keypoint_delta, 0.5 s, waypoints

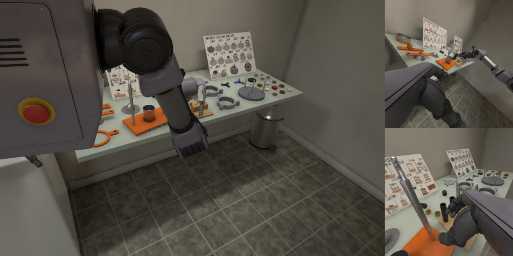R -54 576 1043, -55 77 33, 53 1 85, 45, tips 15 16 125, 23 77 125, 5 77 125, -11 40 66, -27 38 60. L -421 528 570, 89 44 -10, -8 -6 -100, 96, tips 15 12 123, 26 -105 124, 5 -106 125, -11 -40 66, -27 -37 60. Base. Camera 1479, 3 58 81, 100 -6 0

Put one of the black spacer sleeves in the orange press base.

R575496594497500492497499502t500500500i500501500m500500500r500500500l500500499 L500500500t500500500r500500500l500499501 B500500500
